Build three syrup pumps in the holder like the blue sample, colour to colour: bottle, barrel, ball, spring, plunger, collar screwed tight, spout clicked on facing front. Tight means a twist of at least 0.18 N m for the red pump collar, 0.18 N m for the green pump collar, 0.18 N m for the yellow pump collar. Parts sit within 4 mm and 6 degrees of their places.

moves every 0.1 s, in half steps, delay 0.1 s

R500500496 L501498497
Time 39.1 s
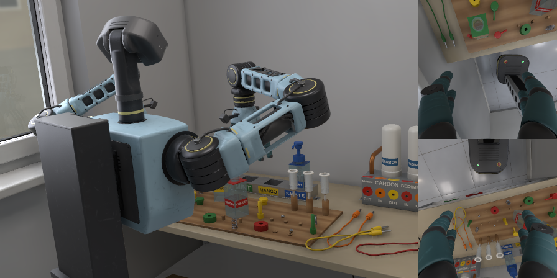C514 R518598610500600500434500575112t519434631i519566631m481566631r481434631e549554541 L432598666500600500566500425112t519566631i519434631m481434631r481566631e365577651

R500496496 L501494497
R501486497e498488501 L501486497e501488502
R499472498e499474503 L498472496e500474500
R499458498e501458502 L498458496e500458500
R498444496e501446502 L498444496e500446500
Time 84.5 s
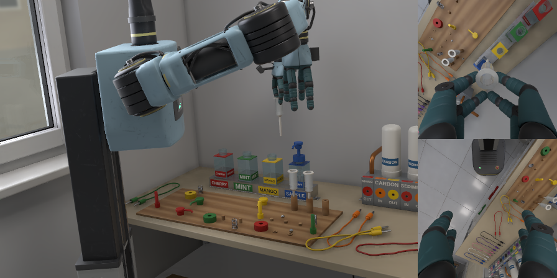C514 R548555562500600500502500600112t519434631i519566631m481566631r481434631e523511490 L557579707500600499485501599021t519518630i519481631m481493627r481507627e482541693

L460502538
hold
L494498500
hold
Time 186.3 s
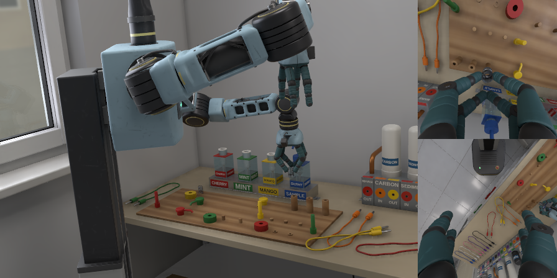C514 R547555572500600500493500600112t519434631i519566631m481566631r481434631e530511498 L556626658504599510407500536014t519515630i519485630m481493628r481505628e481577676

Le495538464
hold
hold
hold
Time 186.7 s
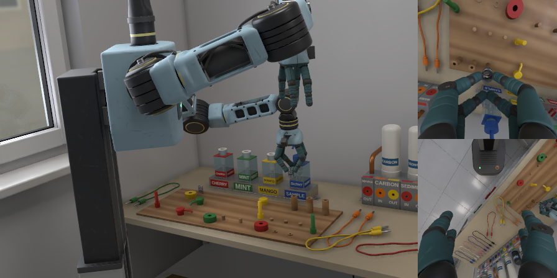C514 R547555572500600500493500600112t519434631i519566631m481566631r481434631e530511498 L556627657504599509407500536014t519515630i519485630m481493628r481505628e480582672

hold
L476480537504500499500
L454464575506500498500
L435454608510500497500
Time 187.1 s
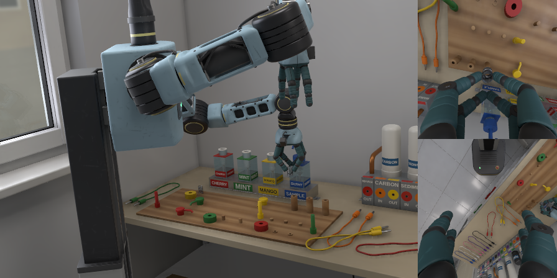C514 R547555572500600500493500600112t519434631i519566631m481566631r481434631e530511498 L554625660504599510407500536014t519515630i519485630m481493628r481505628e479582672

L429454622510500497500
L426460627511500496500e416448559
L428464628511500496500e416446553
L430468628511500496500e417446542
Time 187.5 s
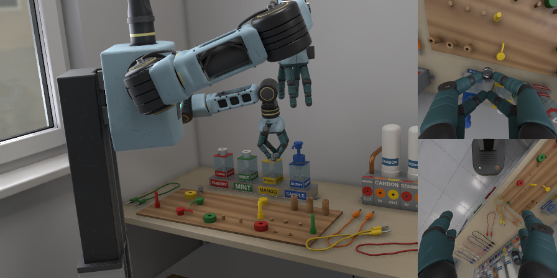C514 R547555572500600500493500600112t519434631i519566631m481566631r481434631e530511498 L543619680506599515407500536014t519515630i519485630m481493628r481505628e467575683

L433472629511500496500
L435478631511500496500
L436484634511500496500
L440492638511500496500
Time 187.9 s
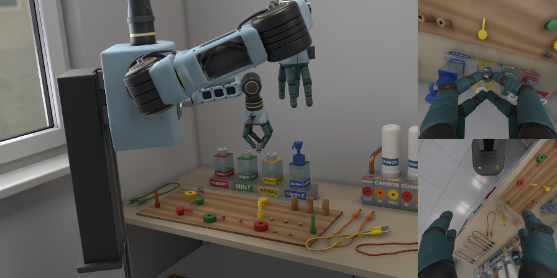C514 R547555572500600500493500600112t519434631i519566631m481566631r481434631e530511498 L533615701509598520407501537014t519515630i519485630m481493628r481505628e453567689

L445498640511498496500
L455510641512498498500
L468520635512498498500
L484534605512500498500
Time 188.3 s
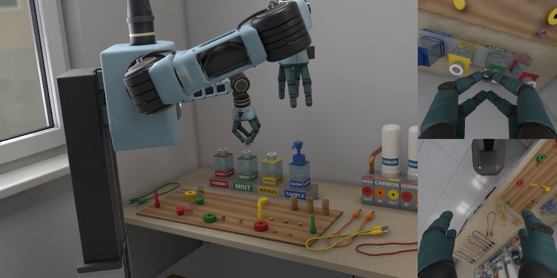C514 R547555572500600500493500600112t519434631i519566631m481566631r481434631e530511498 L525615723510596525407501536014t519515630i519485630m481493628r481505628e446565689

L496542570
L501534537506500498500
hold
hold
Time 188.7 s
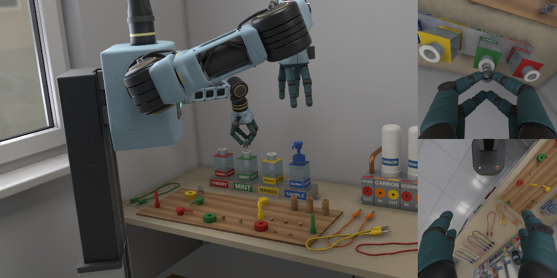C514 R547555572500600500493500600112t519434631i519566631m481566631r481434631e530511498 L525620736511595529407500537014t519515630i519485630m481493628r481505628e448564689

hold
hold
hold
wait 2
L499498496
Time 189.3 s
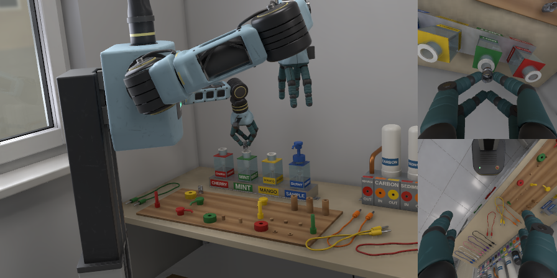C514 R547555572500600500493500600112t519434631i519566631m481566631r481434631e530511498 L525621736511595529407500536014t519515630i519485630m481493628r481505628e448564689

L498498494
hold
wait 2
L499500498
L501504498
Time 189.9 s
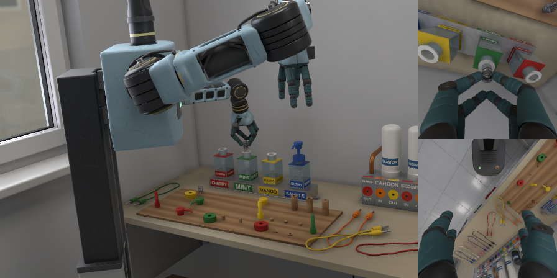C514 R547555572500600500493500600112t519434631i519566631m481566631r481434631e530511498 L525621735511595529407500536014t519515630i519485630m481493628r481505628e448564689

L501508498
L499510496
L496506493
L495504491498500501500
